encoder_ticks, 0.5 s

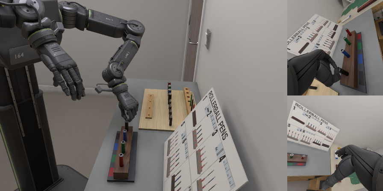R joints 124 46 -114 119 75 -69 76, 510 -148 349, 0 0 -100, 100 0 0, 81, tips 13 -10 103, 18 89 104, 3 90 105, -11 90 102, -24 88 86. L joints 69 50 -103 119 20 -58 78, 477 132 87, 8 1 -100, -96 27 -8, 0, tips 16 -30 91, 16 -45 92, 5 -38 54, -9 -36 48, -18 -34 44. Torso joints 803. Base. Camera 977 -480 616, -51 73 -46, 81 58 2
3457,2576,755,3403,2897,1265,2915,81,13,-10,103,18,89,104,3,90,105,-11,90,102,-24,88,86,2837,2612,875,3399,2273,1387,2933,0,16,-30,91,16,-45,92,5,-38,54,-9,-36,48,-18,-34,44,803,0,0,2048

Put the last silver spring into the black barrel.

3457,2576,755,3404,2897,1265,2915,81,13,-10,103,18,89,104,3,90,105,-11,90,102,-24,88,86,2856,2624,883,3419,2300,1376,2918,3,15,-26,90,15,-49,92,5,-37,54,-9,-35,48,-18,-34,44,803,0,0,2048
